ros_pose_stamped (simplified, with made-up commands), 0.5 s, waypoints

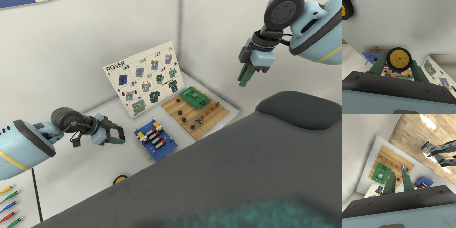R 355 -438 1067, 0 0 -100, -84 55 0, 19. L 481 47 856, -3 -49 -87, 100 -8 1, 64. Base. Camera 143 -34 1371, 52 -27 -81, -46 -89 0
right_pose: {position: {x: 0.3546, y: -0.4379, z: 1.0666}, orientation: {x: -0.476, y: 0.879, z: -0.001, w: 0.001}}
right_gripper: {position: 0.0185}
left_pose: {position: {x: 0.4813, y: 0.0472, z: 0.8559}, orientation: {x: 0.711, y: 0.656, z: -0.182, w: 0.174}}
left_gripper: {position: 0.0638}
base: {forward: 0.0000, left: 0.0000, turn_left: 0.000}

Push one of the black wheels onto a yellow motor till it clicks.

right_pose: {position: {x: 0.3545, y: -0.4381, z: 1.0664}, orientation: {x: -0.476, y: 0.879, z: -0.001, w: 0.000}}
left_pose: {position: {x: 0.4576, y: 0.0220, z: 0.8228}, orientation: {x: 0.588, y: 0.731, z: -0.218, w: 0.268}}
left_gripper: {position: 0.0543}
base: {forward: 0.0000, left: -0.0001, turn_left: 0.000}
